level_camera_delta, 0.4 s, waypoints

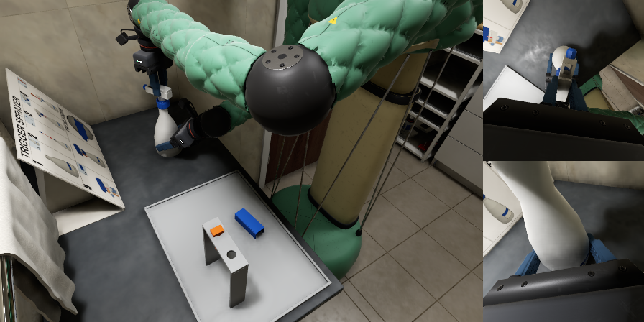R -216 649 772, -78 56 28, 34 0 94, 82. L -212 464 769, 0 100 0, 46 0 89, 21. Camera 693, 3 69 72, 100 -4 0

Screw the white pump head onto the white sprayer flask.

R500501500500500500490 L497509501500500500479
